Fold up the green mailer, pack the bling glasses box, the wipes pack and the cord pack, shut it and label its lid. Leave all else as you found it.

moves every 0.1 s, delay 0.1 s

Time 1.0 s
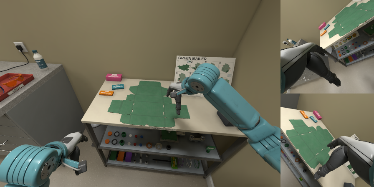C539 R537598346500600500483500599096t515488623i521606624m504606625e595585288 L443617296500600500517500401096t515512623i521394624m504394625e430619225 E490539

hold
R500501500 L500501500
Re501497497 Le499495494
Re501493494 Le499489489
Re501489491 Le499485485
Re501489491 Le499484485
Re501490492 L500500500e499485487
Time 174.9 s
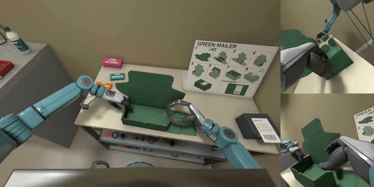C554 R538628310409539513500467594045t515517625i521577626m504577626e597602214 L477640322534594496407534512024t515481625i515427625m507456574e402588272 E500554

R509498498506489486500
R509499499506489486500
R509499499506489486500
R509500498506489486500
R509500498506489486500
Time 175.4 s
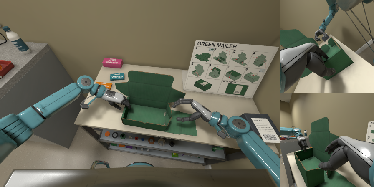C554 R543627309420560502472460587045t515517625i521577626m504577626e607596221 L477640322534594496407534512025t515481625i515426625m507456574e402588272 E500554

R509500498506489486500
R509499499506489486500
R508499498506489486500
R508499498506489486500
R508500498506490486500
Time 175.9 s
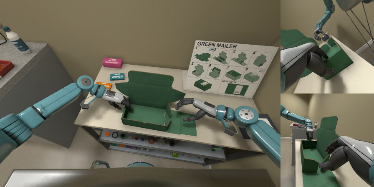C554 R549628308439579495445462574045t515517625i521577626m504577626e615590227 L477640322534594496407534512025t515481625i515426625m507456574e402588272 E500554

R508500498507490486500
R508500497506489486500
R508500497506489486500
R508500498506489486500
R508500497506489486500
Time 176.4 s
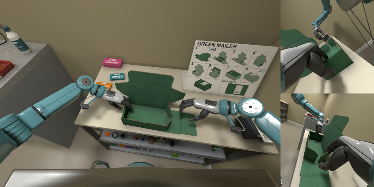C554 R554629306462592496423471557045t515517625i521577626m504577626e620583232 L477640322534594496407534512025t515481625i515426625m507456574e402588272 E500554

R508500497506489486500
R508501497506489486500
R508500497506489486500
R507501497506490487500
R505500498503494492500
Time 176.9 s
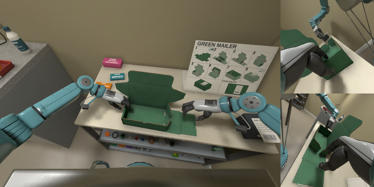C554 R559629305488599502408488538045t515517625i521577626m504577626e623578236 L477640322534594496407534512025t515481625i515426625m507456574e402588272 E500554

R502500499501498497500
R500500500
hold
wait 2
R500500499 L500499500
hold
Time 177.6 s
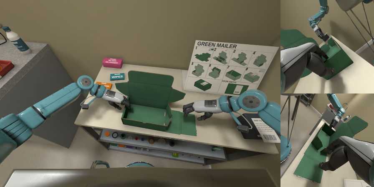C554 R560629305492600503406492534045t515517625i521577626m504577626e623578236 L477640322534594496407534512025t515481625i515426625m507456574e402588272 E500554

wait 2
R500500500t500499500i500502500m500499499
Rt500493501i499509501m500490495
Rt500483501i497516501m501475479
Rt500479500i495523499m502469460
Rt500479498i495520497m502480462
